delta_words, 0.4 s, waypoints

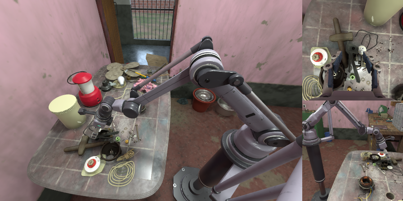R -284 567 344, -49 87 3, 6 -1 100, 62. Camera 1388, 0 71 70, 100 0 0

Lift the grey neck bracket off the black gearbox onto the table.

R left 24 down 52 tipaway 0
